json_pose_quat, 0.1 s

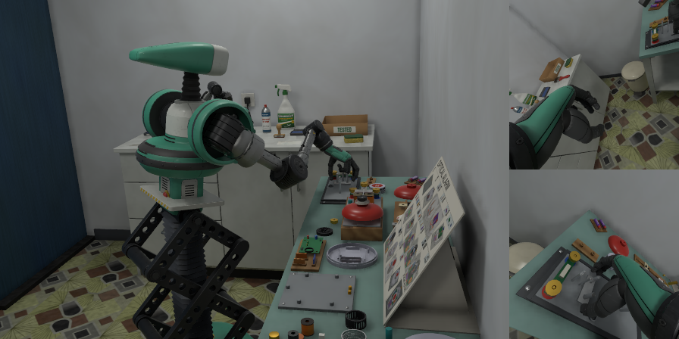R 624 -57 39, 1 1 -100, 72 -70 0, 68, tips 15 5 125, 24 88 126, 6 89 126, -10 40 66, -21 39 59. L 431 365 192, 0 1 -100, -100 9 0, 30, tips 15 -24 125, 24 -69 126, 6 -69 125, -10 -41 66, -21 -39 59. Base. Camera -628 -1562 648, 48 83 -28, 86 -51 -7
{"right": {"position": [0.624, -0.057, 0.039], "rotation": [0.003, -0.921, -0.390, -0.008], "gripper": 0.068, "thumb": [0.015, 0.005, 0.125], "index": [0.024, 0.088, 0.126], "middle": [0.006, 0.089, 0.126], "ring": [-0.010, 0.040, 0.066], "little": [-0.021, 0.039, 0.059]}, "left": {"position": [0.431, 0.365, 0.192], "rotation": [0.002, -0.674, 0.739, 0.002], "gripper": 0.030, "thumb": [0.015, -0.024, 0.125], "index": [0.024, -0.069, 0.126], "middle": [0.006, -0.069, 0.125], "ring": [-0.010, -0.041, 0.066], "little": [-0.021, -0.039, 0.059]}, "base": [0.000, 0.000, 0.000]}

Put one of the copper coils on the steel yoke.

{"right": {"position": [0.622, -0.066, 0.079], "rotation": [0.001, -0.920, -0.392, -0.008], "thumb": [0.015, 0.006, 0.125], "middle": [0.006, 0.088, 0.126]}, "left": {"middle": [0.006, -0.069, 0.126], "ring": [-0.010, -0.041, 0.065]}}
